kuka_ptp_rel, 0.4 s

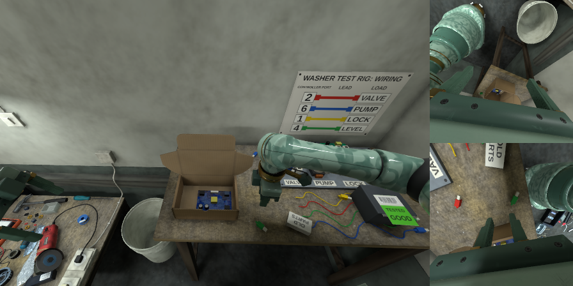R joints 58 53 -71 120 103 -112 31, 377 -233 118, 0 -2 -100, -93 36 0, 32. L joints 39 66 -31 105 129 -109 -27, 418 333 206, 0 -42 -91, 100 1 0, 110. Torso joints 390. Base. Head -13 42. Camera 130 -19 613, 72 -17 -67, -23 -97 0

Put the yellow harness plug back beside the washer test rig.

R: PTP_REL {A1 -6.12, A2 16.27, A3 3.51, A4 3.25, A5 -2.60, A6 8.81, A7 -11.51}
L: PTP_REL {A1 0.00, A2 -0.08, A3 -0.02, A4 -0.12, A5 -0.04, A6 -0.03, A7 -0.05}
